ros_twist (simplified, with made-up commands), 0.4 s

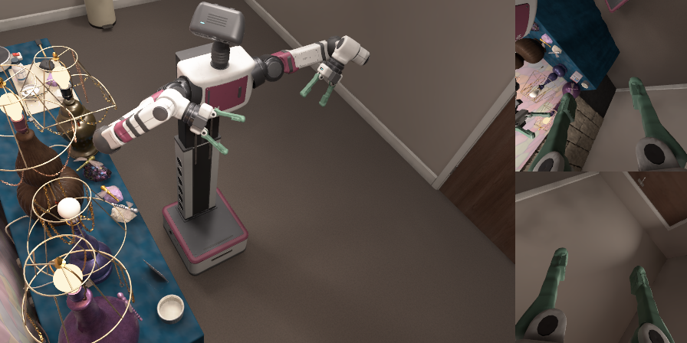R 410 -158 541, 72 64 -28, -17 55 81, 100. L 314 252 457, 12 -57 -82, 30 80 -51, 86. Camera 1119 -652 1460, -47 41 -78, 53 84 12

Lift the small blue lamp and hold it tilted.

right_twist: {linear: {x: 0.158, y: -0.052, z: -0.125}, angular: {x: 0.91, y: -0.41, z: -0.20}}
right_gripper: {position: 0.100}
left_twist: {linear: {x: 0.065, y: -0.071, z: -0.031}, angular: {x: -0.35, y: -0.12, z: -0.18}}
left_gripper: {position: 0.083}
